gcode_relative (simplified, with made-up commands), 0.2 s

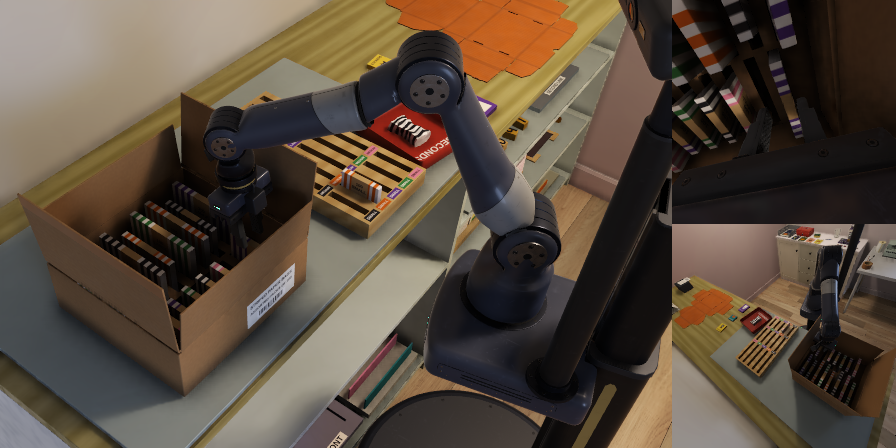R 519 145 134, -13 -3 -99, -25 -97 6, 33. Base. Camera 66 1012 1121, 23 -68 -70, -93 -37 6

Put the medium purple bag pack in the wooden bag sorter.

G91 G1 X0.0 Y-0.2 Z-3.4
